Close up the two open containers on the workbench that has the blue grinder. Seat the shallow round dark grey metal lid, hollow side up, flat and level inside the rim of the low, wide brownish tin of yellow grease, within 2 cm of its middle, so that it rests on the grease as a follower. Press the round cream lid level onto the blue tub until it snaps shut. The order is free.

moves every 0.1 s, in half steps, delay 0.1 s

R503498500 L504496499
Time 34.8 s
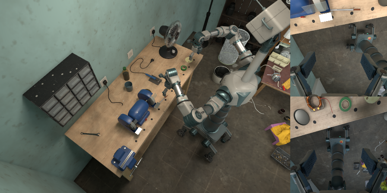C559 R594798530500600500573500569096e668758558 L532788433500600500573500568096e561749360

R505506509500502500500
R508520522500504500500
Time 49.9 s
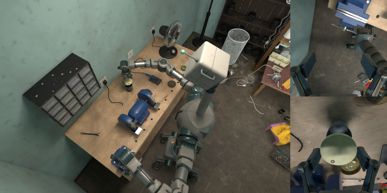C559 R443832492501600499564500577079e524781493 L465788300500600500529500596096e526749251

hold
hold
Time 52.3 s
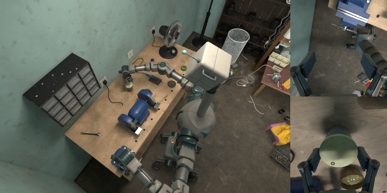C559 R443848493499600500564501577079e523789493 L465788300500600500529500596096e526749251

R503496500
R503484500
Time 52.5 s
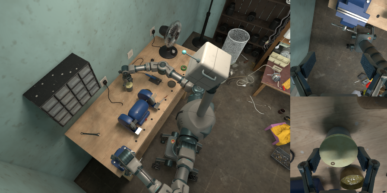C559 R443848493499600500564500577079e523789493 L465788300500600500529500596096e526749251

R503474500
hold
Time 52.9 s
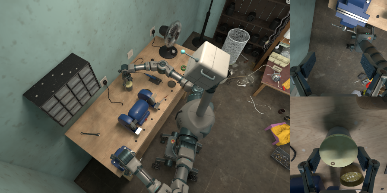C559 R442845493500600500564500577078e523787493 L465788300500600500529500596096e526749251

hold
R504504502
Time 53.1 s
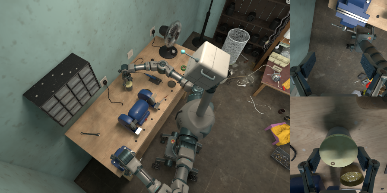C559 R442845493500600500564500577078e523787493 L465788300500600500529500596096e526749251

R504510502
R503512500
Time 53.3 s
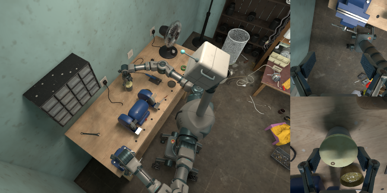C559 R442846493500600500564500577078e523787493 L465788300501600500529500596096e526749251

R503510500
R503506500
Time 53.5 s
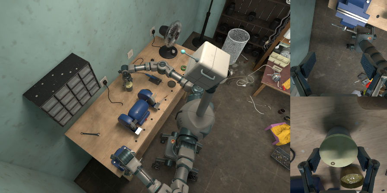C559 R442847493500600499564501577078e523788493 L465788300500600500529500596096e526749251

R504502502500500500518
hold
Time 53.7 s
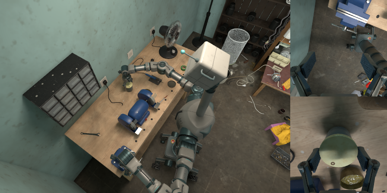C559 R442848493500600500564500577078e523789493 L465788300500600500529500596096e526749251

hold
hold
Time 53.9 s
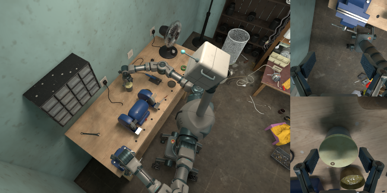C559 R442848493500600500564500577094e523789493 L465788300500600500529500596096e526749251

hold
R504496499
R504494499
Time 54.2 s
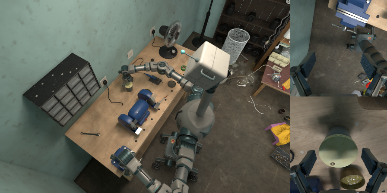C559 R442848493500600500564500577096e523789493 L465788300501600500529500596096e526749251

R503486500
R504474502
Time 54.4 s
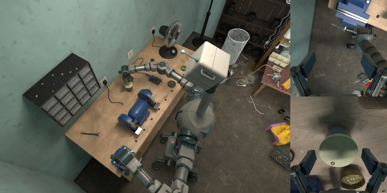C559 R442848493500600500564500577096e523789493 L465788300501600500529500596096e526749251

R503460500
R503454500
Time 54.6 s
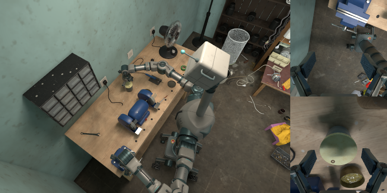C559 R442845493500600500564500577096e523788493 L465788300501600500529500596096e526749251

R503458500
R504470502
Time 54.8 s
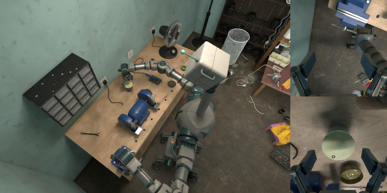C559 R442841493500600500564500577096e523785493 L465788300501600500529500596096e526749251

R503484500
hold
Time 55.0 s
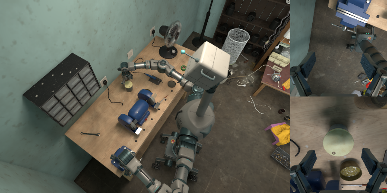C559 R442838493500600500564500577096e523784493 L465788300500600500529500596096e526749251

hold
R504498502
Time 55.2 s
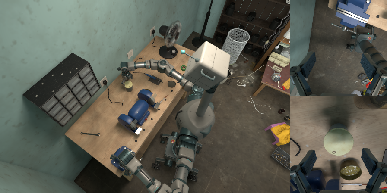C559 R442837493500600500564500577096e523784493 L465788300501600500529500596096e526749251

R504494502
R507478502
R513458503500502500495
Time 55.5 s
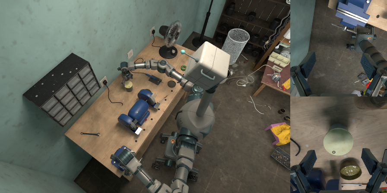C559 R442837493500600500564500577096e523784493 L465788300501600500529500596096e526749251

R529434505
R548422505500500500485e534458526
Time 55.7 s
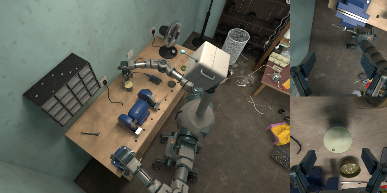C559 R443833493500600500564500577096e524782493 L464788300501600500529500596096e526749251

R572432509
R594452511500500500488
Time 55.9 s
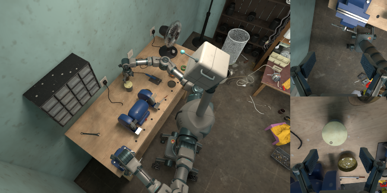C559 R446827493500600500564500577089e529777497 L464788300501600500529500596096e526750251

R607474514
R609490514499500498490
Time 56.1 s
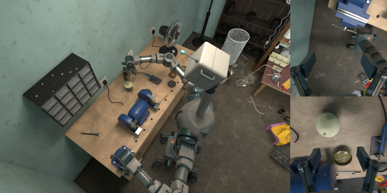C559 R457819494499600501564500577074e537775503 L465788300501600500529500596096e526750251

R609500514
R611502513499500498491
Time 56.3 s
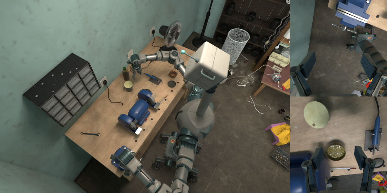C559 R469818496499600501564500577065e548775510 L465788300501600500529500596096e526750251

R611508513
R610516512499500498495
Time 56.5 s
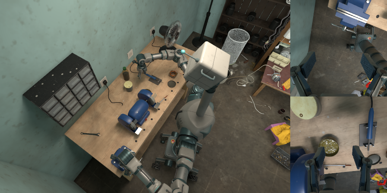C559 R481819497499600501564500577057e559777514 L465788300501600500529500596096e526750251

R607526511e594522521
R604534511497500497497e595526516
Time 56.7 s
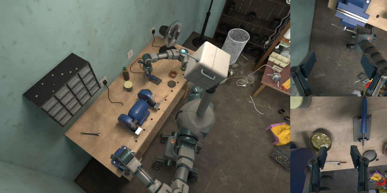C559 R492820498499600501564500577052e570779518 L465788300501600500529500596096e526750251

R601542511e594528508
R598548510
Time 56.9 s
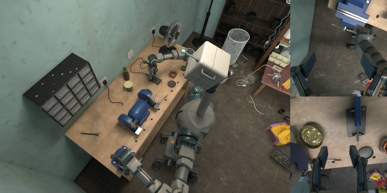C559 R501823499499600501564500577050e581782519 L465788300500600500529500596096e526749251

R596550510499500498497
R593552510500500500494
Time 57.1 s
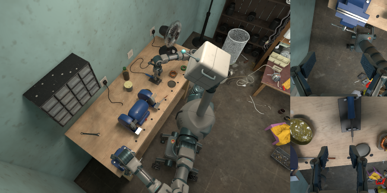C559 R511828500499600500564500577048e592785519 L465788300501600500529500596096e526749251

R594554508
R594554508500500497500
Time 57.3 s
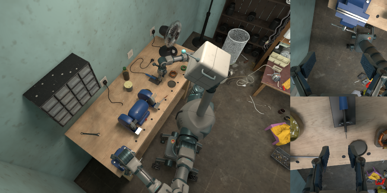C559 R524836502499600500564501577042e602789518 L465788300500600500529500596096e526749251

R589550508
R580546507499500498497e583524466
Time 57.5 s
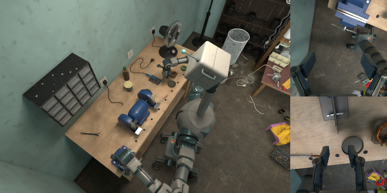C559 R534842503499600500564500577043e613792515 L465788300500600500529500596096e526749251

R563534505
R542520504
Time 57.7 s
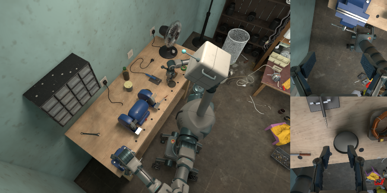C559 R543848504500600500564500577039e623795511 L465788300500600500529500596096e526749251

R521510501
hold
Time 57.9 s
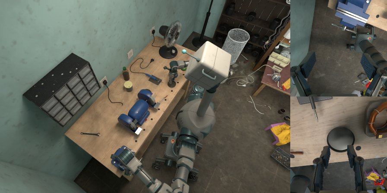C559 R547850504500600500564500577039e628796509 L465788300500600500529500596096e526749251

hold
R502496499
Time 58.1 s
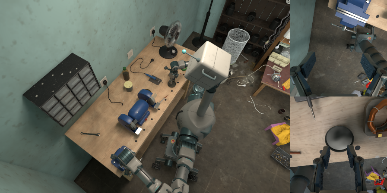C559 R548851504500600500564500577040e628796508 L465788300500600500529500596096e526749252

hold
hold
hold
